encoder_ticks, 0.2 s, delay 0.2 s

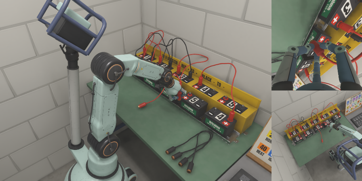R joints -3 -5 119 -4 21 6, 489 20 162, 56 1 -83, 83 0 56, 20, tips 0 -16 145, 17 8 145, -17 10 146. Torso joints 126. Base. Camera -265 -626 949, 45 65 -61, 80 -60 -5
2016,1988,3400,2005,2283,2111,20,0,-16,145,17,8,145,-17,10,146,126,0,0,2048

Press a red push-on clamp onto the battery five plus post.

2019,2118,3200,2019,2346,2092,5,0,-1,137,-11,0,128,11,-4,128,126,0,0,2048
